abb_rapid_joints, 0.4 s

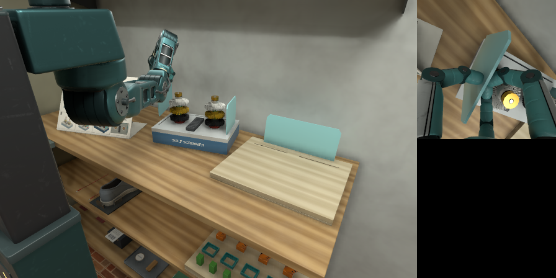R joints -27 73 55 35 -95 107, 649 355 1041, 37 11 -92, 26 -96 -1, 1, tips 0 -13 136, 6 3 136, -6 3 136. Torso joints 557. Base. Camera -215 -488 1366, 73 51 -45, 57 -82 0
MoveAbsJ [-27.4,72.5,54.8,35.2,-94.8,107.5], vmax, fine, tool0;
g_MoveTo 1.1;
Set_thumb [0.0,-13.3,135.7];
Set_index [5.5,3.2,135.6];
Set_middle [-5.9,3.4,135.8];
Set_torso [557.3];
Set_base [0.0,0.0,0.0];

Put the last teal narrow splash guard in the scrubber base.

MoveAbsJ [-27.8,70.9,55.8,34.7,-94.9,106.8], vmax, fine, tool0;
g_MoveTo 0.0;
Set_thumb [0.0,-1.5,126.8];
Set_index [-10.7,-5.9,120.3];
Set_middle [10.5,-6.3,120.6];
Set_base [0.2,0.0,0.0];
